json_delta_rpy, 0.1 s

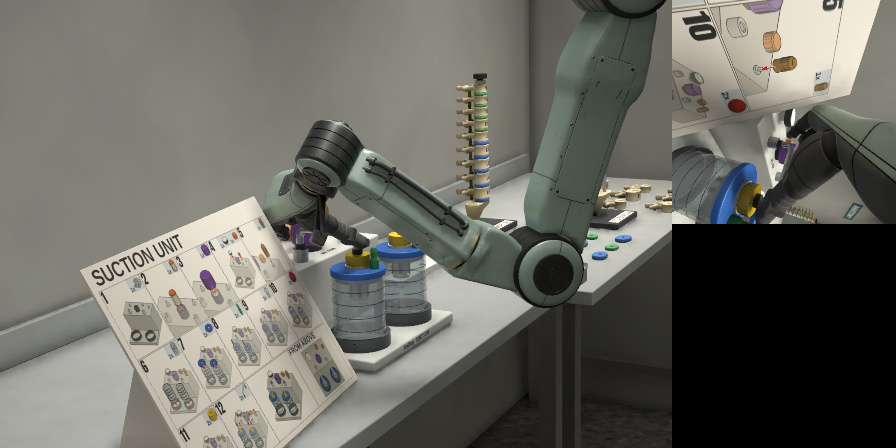R 514 39 185, -13 -77 -63, 99 -17 0, 81, tips 20 -13 147, 20 123 149, 8 53 90, -13 49 80. Base. Camera -106 1564 568, 35 -91 -22, -93 -35 -4

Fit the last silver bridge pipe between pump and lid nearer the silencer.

{"arm": {"position": {"x": -0.3, "y": -0.9, "z": 4.5}}}
